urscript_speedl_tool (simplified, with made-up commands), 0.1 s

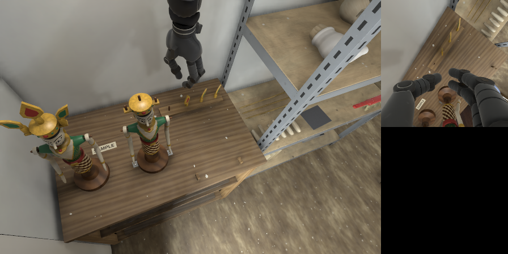R 25 553 504, 5 100 2, 80 -3 -59, 14, tips 0 -18 175, 15 18 177, -15 19 177. Base. Camera 801, 8 87 49, 100 -9 0

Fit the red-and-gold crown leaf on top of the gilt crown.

speedl(in_tool([0.105, -0.019, 0.221, 0.03, -0.03, -0.05]), a=5)
rq_move(220)
set_thumb([0.000, 0.000, 0.000])
set_index([0.000, 0.000, 0.000])
set_middle([0.000, 0.000, 0.000])
set_base([0.000, 0.000, 0.00])
